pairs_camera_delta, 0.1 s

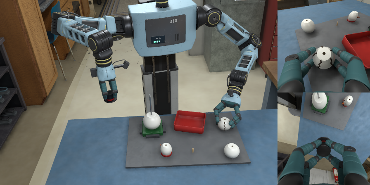R -114 8 1106, 8 83 55, 28 51 -82, 9, tips 19 -13 130, 19 12 130, -19 7 129, -19 -7 129. L 373 129 1242, -36 90 -26, -86 -21 45, 39, tips 19 28 130, 19 -27 131, -19 -31 131, -19 32 131. Camera 863, -8 -83 -55

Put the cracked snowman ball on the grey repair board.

R: position x=+0 y=+0 z=+0 grip=-9 thumb thumb_x=-1 thumb_y=+15 thumb_z=-7 index index_x=+4 index_y=-25 index_z=-14 middle middle_x=+5 middle_y=-15 middle_z=-7 ring ring_x=+5 ring_y=+14 ring_z=-7 | L: position x=+0 y=+0 z=+0 grip=-2 thumb thumb_x=+0 thumb_y=-1 thumb_z=+0 middle middle_x=+0 middle_y=+1 middle_z=+0 ring ring_x=+0 ring_y=-2 ring_z=+0
